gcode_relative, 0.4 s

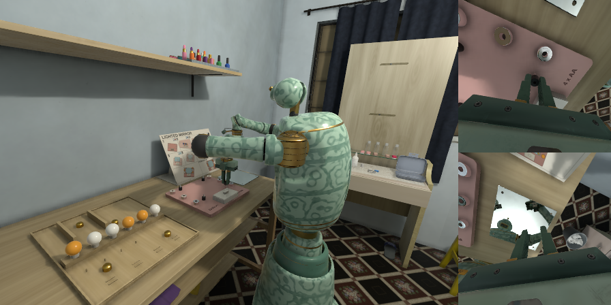R 459 -306 142, 0 0 -100, 35 -94 0, 25. L 417 -20 60, 0 1 -100, -99 13 0, 16. Base. Camera 66 972 500, 31 -91 -26, -94 -34 5

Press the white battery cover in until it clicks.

T2 G91 G1 X0.8 Y1.4 Z-6.5 A0.0 B0.0 C0.0 S9.2
